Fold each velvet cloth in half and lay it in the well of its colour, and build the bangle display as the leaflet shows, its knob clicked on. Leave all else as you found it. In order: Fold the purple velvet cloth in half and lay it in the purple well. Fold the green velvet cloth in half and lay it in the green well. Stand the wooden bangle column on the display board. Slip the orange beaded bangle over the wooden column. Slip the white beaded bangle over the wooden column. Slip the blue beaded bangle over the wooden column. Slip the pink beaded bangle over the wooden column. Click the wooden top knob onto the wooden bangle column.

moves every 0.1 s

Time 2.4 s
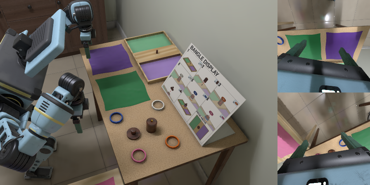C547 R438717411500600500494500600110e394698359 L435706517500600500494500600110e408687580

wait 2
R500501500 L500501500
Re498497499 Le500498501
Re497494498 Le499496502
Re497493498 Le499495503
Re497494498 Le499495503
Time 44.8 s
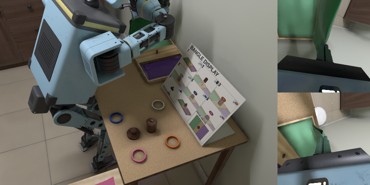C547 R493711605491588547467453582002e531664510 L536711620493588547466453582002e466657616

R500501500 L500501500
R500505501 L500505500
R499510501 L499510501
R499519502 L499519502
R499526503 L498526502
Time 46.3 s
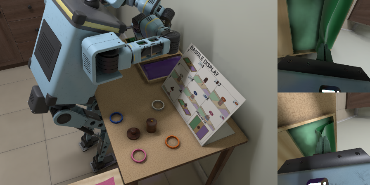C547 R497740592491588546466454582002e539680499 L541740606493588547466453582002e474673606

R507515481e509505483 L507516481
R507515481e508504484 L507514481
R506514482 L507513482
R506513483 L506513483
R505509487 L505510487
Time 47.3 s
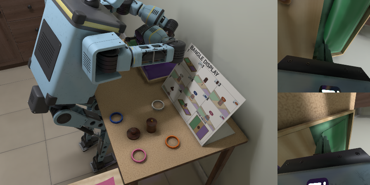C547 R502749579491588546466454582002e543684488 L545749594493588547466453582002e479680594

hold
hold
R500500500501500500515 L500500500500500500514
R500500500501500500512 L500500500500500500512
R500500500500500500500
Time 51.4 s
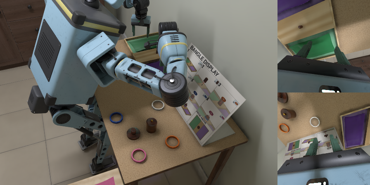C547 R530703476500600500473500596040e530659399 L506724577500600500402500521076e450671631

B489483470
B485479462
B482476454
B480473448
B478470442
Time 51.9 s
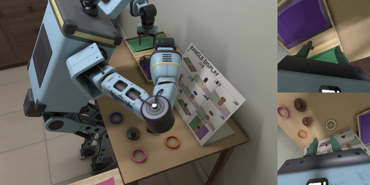C547 R524703445500600500488500599040e512659369 L515724549500600500406500535076e468671611

B476467437
B474466433
B473465431
B473464431
B473464431
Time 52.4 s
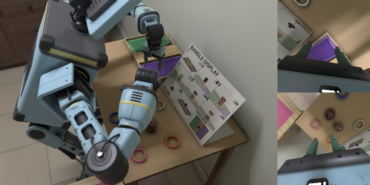C547 R503703398500600500513499599040e473659328 L520724501500600500418500557076e490671573

B473465432
B474466434
B476468437
B478470442
B481473448
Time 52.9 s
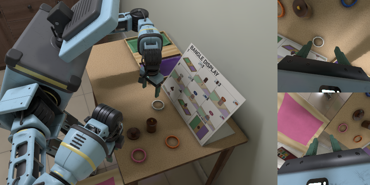C547 R473703359501600500536499593040e427659298 L514724455500600500434500575076e502671532

B483476455
B486480462
B489484470
B492489479
B496494488
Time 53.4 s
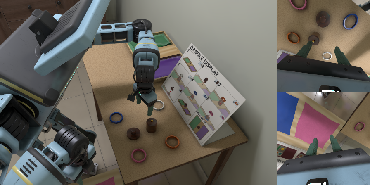C547 R453703341501600500548499588040e399659287 L506724431501600500444500583076e504671509

hold
hold
hold
hold
hold
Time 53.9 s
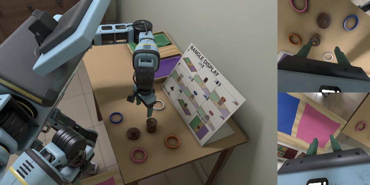C547 R452703341501600500549500587040e398659286 L506724430501600500445500584076e505671508

L503502499
L506505498
L511510495500499500500
L516514492
L519515492500499500500
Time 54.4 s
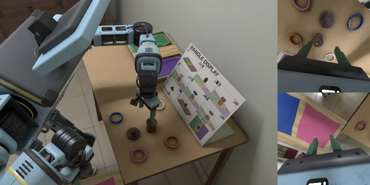C547 R452703341501600500549500587040e398659286 L511728428500600500444500583076e505673505

L519514493500498500500
L514511494
L509507496
L504503498500500500500
hold
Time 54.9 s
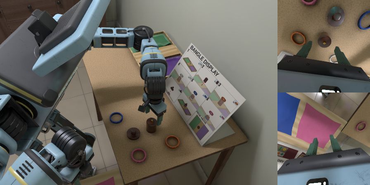C547 R452703341501600500549500587040e398659286 L517732425500600500443500582076e505676502

hold
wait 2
L499501500
L498503500
L497504500
L497505500500500500496
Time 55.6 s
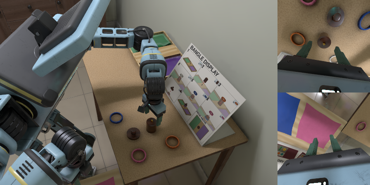C547 R452703341500600500549500587040e398659286 L516733425500600500443500582076e505676502

L498506500
L499506500
L500506500
L500506500
L500505500
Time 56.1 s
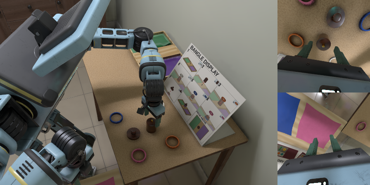C547 R452703341500600500549500587040e398659286 L516737425500600500443500582072e505678502

L500505500
L500506500
L500506500
L500506500
L500506500
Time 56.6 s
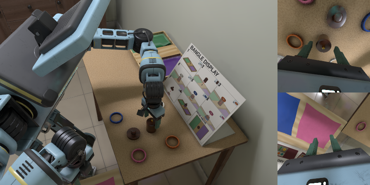C547 R452703341501600500549500587040e398659286 L516740425500600500443500582072e505680502

L500506500
L500506500
L500506500
L500506500
L500506500
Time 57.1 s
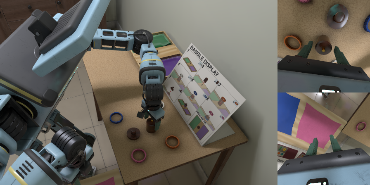C547 R452703341501600500549500587040e398659286 L516743425500600500443500582072e505681502

L500506500
L500505500
hold
hold
hold
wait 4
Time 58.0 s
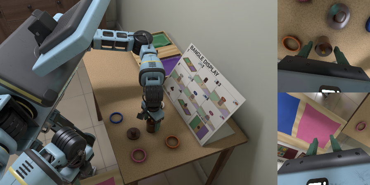C547 R452703341500600500549500587040e398659286 L516745425500600500443500582072e505682502

L501500501500500500470
hold
L500500500
hold
L499498500
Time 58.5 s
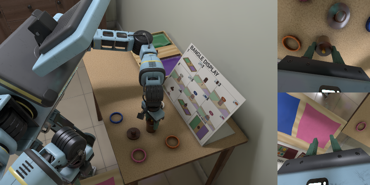C547 R452703341500600500549500587040e398659286 L516745425500600500443500582051e505682502

L500494500
L501487501
L500479503
L500474510
L501475521
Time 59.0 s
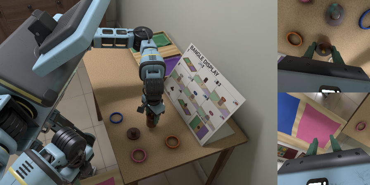C547 R452703341501600500549500587040e398659286 L516735428500600500443500582051e505678504

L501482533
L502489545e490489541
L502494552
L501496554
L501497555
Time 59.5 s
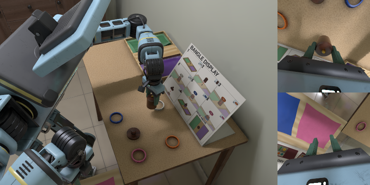C547 R452703341501600500549499587040e398659286 L517731454500600500443500582051e498674526

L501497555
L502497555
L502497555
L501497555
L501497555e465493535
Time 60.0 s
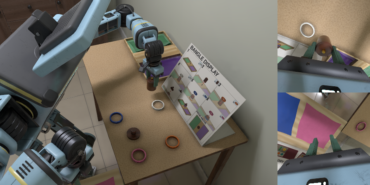C547 R452703341501600500549499587040e398659286 L518729483500600499443501582051e482673550

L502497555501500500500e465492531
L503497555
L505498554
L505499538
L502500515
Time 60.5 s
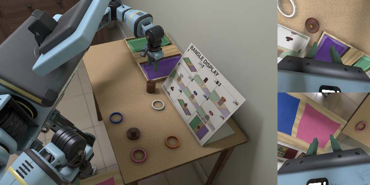C547 R452703341501600500549500587040e398659286 L521728508500600499443501582042e466670563

hold
L500500499
L500500497500500500534
L500500493
L499501483
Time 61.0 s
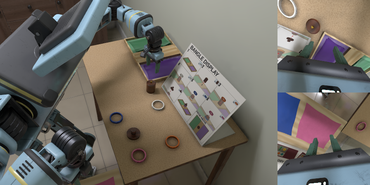C547 R452703341501600500549500587040e398659286 L521728506500600500443500582073e466671562

L499502471
L499505466
L499508468
L499509476
L499508487
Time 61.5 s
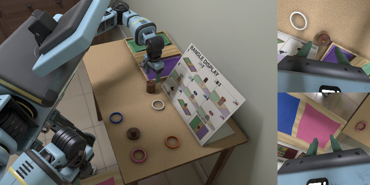C547 R452703341500600500549500587040e398659286 L520732491500600500443500582076e476673555

L499505495
hold
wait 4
L500501500
L498503499
L497505499
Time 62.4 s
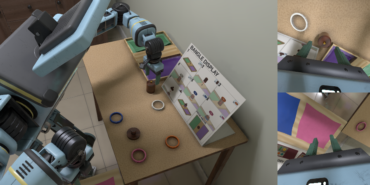C547 R452703341501600500549500587040e398659286 L519733490500600500443500582076e477673555

L497505499500500500496
L498506500
L499506500
L500506500
L501505500
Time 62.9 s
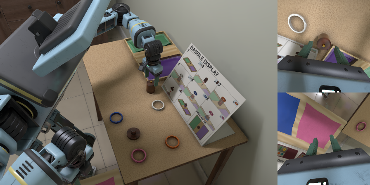C547 R452703341501600500549500587040e398659286 L518736490500600500443500582072e476674555

L500506500
L500506500
L500506500
L500506500
L500506500
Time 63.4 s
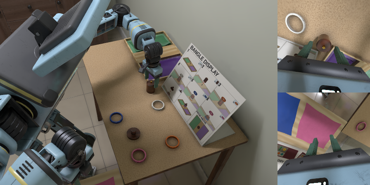C547 R452703341501600500549500587040e398659286 L518739490500600500443500582072e476675555

L500505500
L500505500
L500506500
L500506500
L500506500
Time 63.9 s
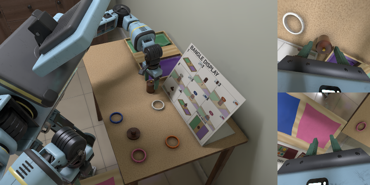C547 R452703341501600500549500587040e398659286 L519742490500600500443500582072e477676555

L500506500
L500506500
L500505500
hold
hold
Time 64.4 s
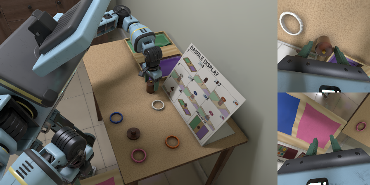C547 R452703341501600500549500587040e398659286 L519745490500600500443500582072e477677554

hold
hold
L500500500500500500470
hold
hold
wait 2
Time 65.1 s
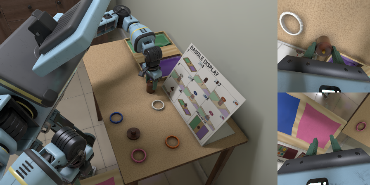C547 R452703341501600500549500587040e398659286 L519745490500600500443500582051e477677554

L500497500e501494500
L500492500e500494501
L500483501e499494501
L500475504
L501472513
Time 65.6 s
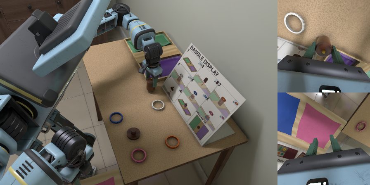C547 R452703341501600500549500587040e398659286 L519738491500600500443500582051e476674555

L501474523
L503480535
L505486544
L508492549
L512495550501500500500
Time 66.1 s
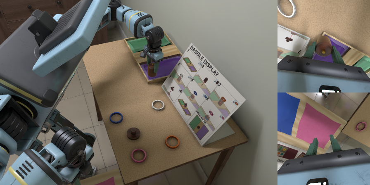C547 R452703341501600500549500587040e398659286 L521729510500600499443501582051e464671563

L515497549
L517498549
L518499549
L519499549
L518499549
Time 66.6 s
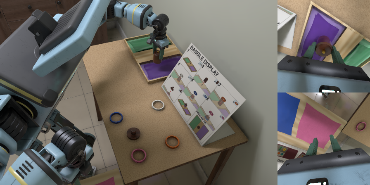C547 R452703341501600500549500587040e398659286 L531728536500600499443500582051e459670566

L518499548501499500500
L517498544
L515499539
L511499528e508498497
L507500517e506496498
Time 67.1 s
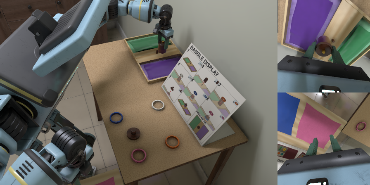C547 R452703341501600500549500587040e398659286 L539727558500600500442500582051e462670565

L504499508
hold
hold
L500500500
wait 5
L500500499
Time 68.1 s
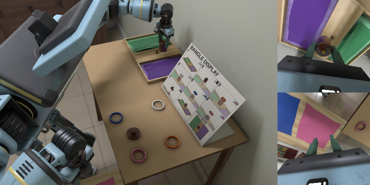C547 R452703341500600500549500587040e398659286 L540727560500600500442500582051e462670565

hold
hold
hold
L496502503
L491504506
L486506510
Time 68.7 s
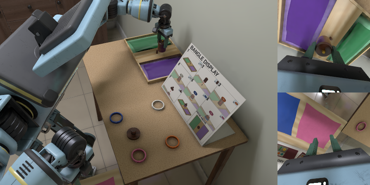C547 R452703341500600500549500587040e398659286 L538729562500600500442500582051e461670566

L484508512
L485507510
L489505507
L494502504
L498501501500501501500
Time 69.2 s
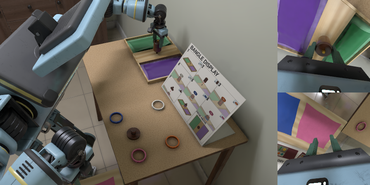C547 R452703341501600500549500587040e398659286 L532731566500600500443500582051e454670568

hold
hold
L500500500
L500502500
L500504500
L500506500
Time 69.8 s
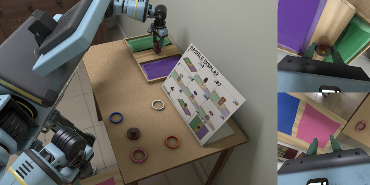C547 R452703341501600500549500587040e398659286 L532732566500600500443499582051e455670568

L500506500
L500506500
L500505500
L500505500
L500505500
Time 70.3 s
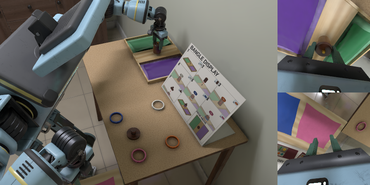C547 R452703341500600500549500587040e398659286 L532736566500600500443499582051e455671568

L500506500
L500506500
L500505500
L500505500
L500505500
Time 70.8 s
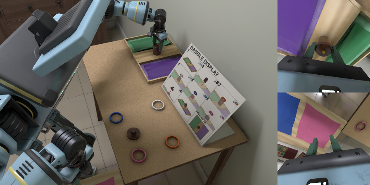C547 R452703341501600500549500587040e398659286 L532739566500600500443499582051e455671568

L500505500
hold
L500500500
hold
L500500500500500500500
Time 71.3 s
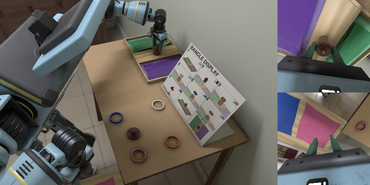C547 R452703341500600500549500587040e398659286 L532739566500600500443500582051e455671568

hold
hold
hold
L500500499500500500519
hold
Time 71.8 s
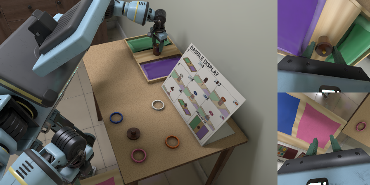C547 R452703341501600500549500587040e398659286 L532739566500600500443500582065e455671568

hold
hold
L500498500
L500492500
L500483499
